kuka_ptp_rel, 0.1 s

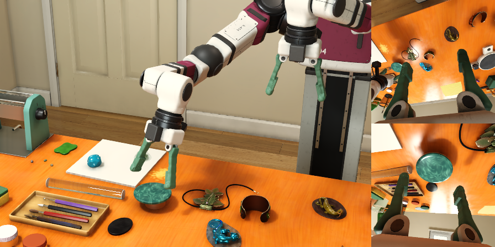R joints 62 34 34 -161 79 -165, 654 -353 81, 34 -16 -93, 44 90 0, 100. L joints 107 -1 13 -157 111 -152, 523 -59 278, 0 0 -100, 0 100 0, 100. Torso joints 642. Camera 1773 86 780, -86 -28 -43, -31 95 1

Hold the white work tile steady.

R: PTP_REL {A1 0.06, A2 -0.12, A3 -1.06, A4 -0.02, A5 -0.99, A6 -0.25}
L: PTP_REL {A1 -0.31, A2 0.00, A3 0.71, A4 -0.04, A5 0.39, A6 0.16}
